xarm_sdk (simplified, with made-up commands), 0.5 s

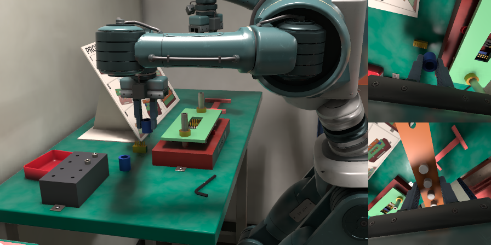R 333 -329 199, 0 0 -100, -47 -88 0, 40. L 415 29 85, -1 0 -100, -100 0 1, 27. Base. Camera 38 1051 456, 25 -91 -32, -97 -25 -3
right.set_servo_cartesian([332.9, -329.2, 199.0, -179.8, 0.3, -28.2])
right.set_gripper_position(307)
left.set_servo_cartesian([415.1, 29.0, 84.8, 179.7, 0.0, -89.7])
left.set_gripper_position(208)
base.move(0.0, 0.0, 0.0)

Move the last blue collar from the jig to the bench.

right.set_servo_cartesian([332.9, -329.1, 199.6, -179.8, 0.3, -28.3])
right.set_gripper_position(230)
left.set_servo_cartesian([444.9, 76.1, 27.5, 180.1, 0.5, -89.7])
left.set_gripper_position(5)
base.move(-0.2, 0.2, 0.0)
